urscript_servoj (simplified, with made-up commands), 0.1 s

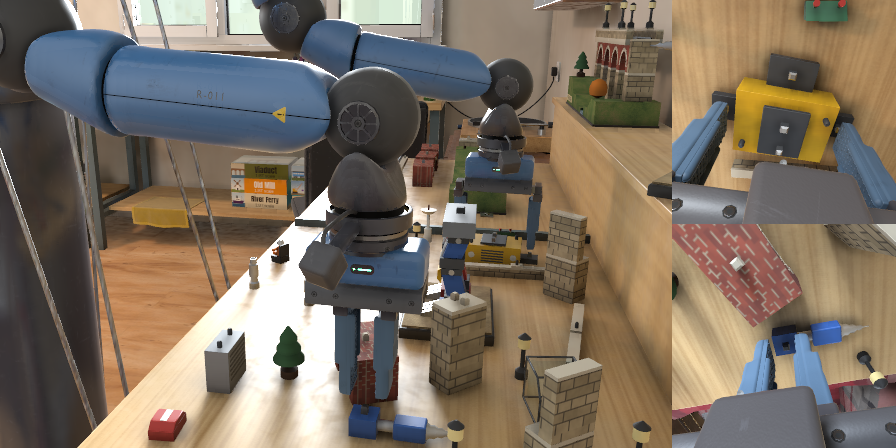R joints 6 -7 93 0 -86 -94, 384 -246 849, 0 -1 -100, 100 -3 0, 20. L joints 1 13 67 0 -80 84, 504 223 837, 0 0 -100, 100 -9 0, 93. Torso joints 832. Base. Camera 461 -747 1138, -19 94 -29, 98 20 0
right: servoj([0.0971, -0.1243, 1.6253, -0.0060, -1.5042, -1.6340])
right: rq_move(200)
left: servoj([0.0196, 0.2268, 1.1707, 0.0021, -1.3969, 1.4615])
left: rq_move(1)
set_torso([0.832])
set_base([0.000, 0.000, 0.0000])

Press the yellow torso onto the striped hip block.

left: servoj([0.0192, 0.2287, 1.1507, 0.0022, -1.3779, 1.4618])
set_base([0.000, 0.000, -0.0002])
